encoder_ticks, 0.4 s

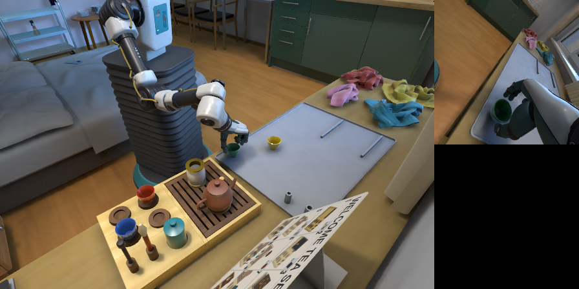R joints 39 18 79 51 -98 -63, 560 -260 53, 0 0 -100, 36 93 0, 59, tips 15 10 124, 23 84 126, 6 84 125, -10 40 66, -21 39 59. Torso joints 261. Base. Camera 868 -886 631, -40 66 -63, 87 49 -4
2491,2250,2951,2631,935,1333,59,15,10,124,23,84,126,6,84,125,-10,40,66,-21,39,59,261,0,0,2048

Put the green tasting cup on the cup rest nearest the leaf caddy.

2488,2245,2928,2624,952,1314,59,15,10,124,23,84,126,7,84,126,-10,40,66,-21,40,59,261,0,0,2048
